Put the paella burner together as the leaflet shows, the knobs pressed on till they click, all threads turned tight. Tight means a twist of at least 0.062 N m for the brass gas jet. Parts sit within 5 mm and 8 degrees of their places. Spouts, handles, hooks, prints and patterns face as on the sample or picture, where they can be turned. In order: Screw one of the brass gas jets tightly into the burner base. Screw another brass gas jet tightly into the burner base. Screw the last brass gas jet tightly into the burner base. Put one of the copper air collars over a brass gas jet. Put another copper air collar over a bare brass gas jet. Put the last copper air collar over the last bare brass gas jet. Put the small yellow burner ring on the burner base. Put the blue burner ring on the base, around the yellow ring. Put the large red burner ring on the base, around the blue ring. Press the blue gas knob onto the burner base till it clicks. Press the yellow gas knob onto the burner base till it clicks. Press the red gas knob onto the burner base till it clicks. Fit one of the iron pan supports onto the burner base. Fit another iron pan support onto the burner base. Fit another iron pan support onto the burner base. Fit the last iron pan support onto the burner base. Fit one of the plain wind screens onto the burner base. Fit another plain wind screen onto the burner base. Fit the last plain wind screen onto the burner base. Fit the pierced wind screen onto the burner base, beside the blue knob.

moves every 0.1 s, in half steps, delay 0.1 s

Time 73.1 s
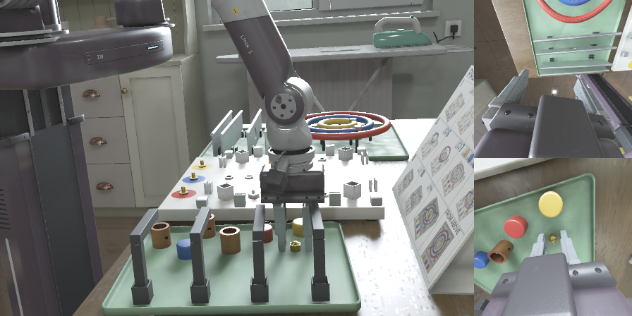C516 R510592438500600500599500484030e475475449 L502534623499600499458499409094e471423591

R497500499
R497500499500500500482
hold
hold
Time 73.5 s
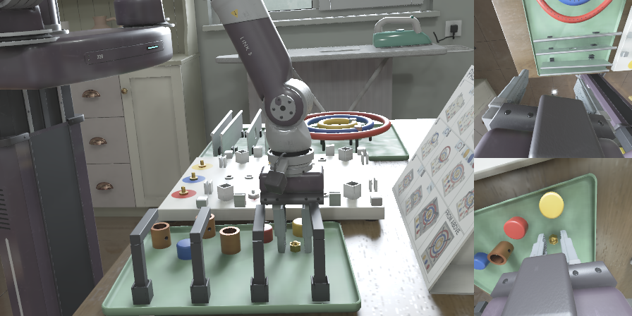C516 R510592438500600500599500484015e475475449 L502534623499600499458499409094e471423591

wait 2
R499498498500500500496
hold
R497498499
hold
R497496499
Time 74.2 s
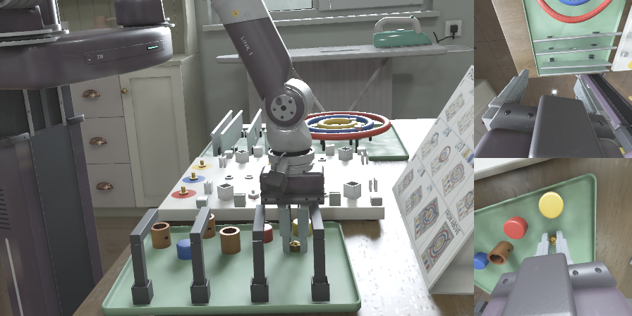C516 R510592438500600500599500484015e475475449 L502534623499600499458499409094e471423591

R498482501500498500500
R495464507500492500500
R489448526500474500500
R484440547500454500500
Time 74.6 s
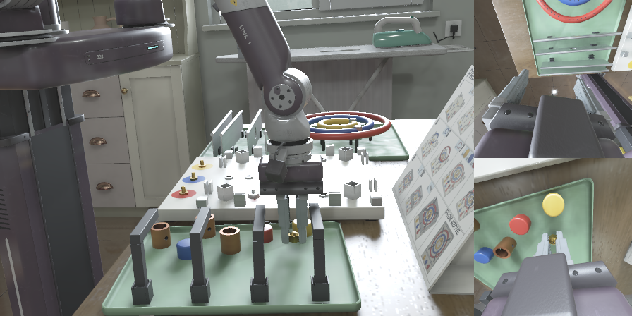C516 R509586441500600500600500493015e474468451 L502534623499600499458499409094e471423591

R478450566500434500500
R474466581501422502500
R471480587501416502500
R470488585503416501500
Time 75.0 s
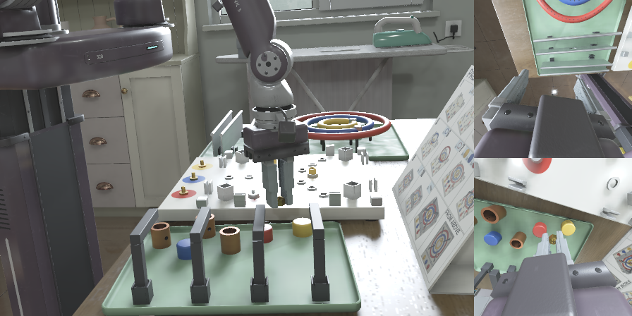C516 R504577457500600499588500547015e473457461 L502534623499600499458499409094e471423591

R470492585502416499500
R470492585500418500500
R472498580500422500500
R474506572503428501500
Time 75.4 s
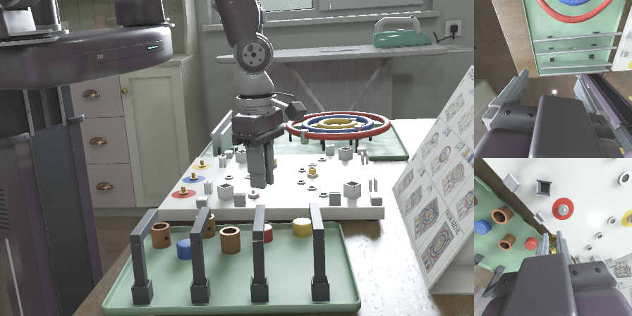C516 R497576475500600500545500589015e472454474 L502534623499600499458499409094e471423591

R482516552503448501500
R489524531502470499500
R495516512500486500500
R499504503
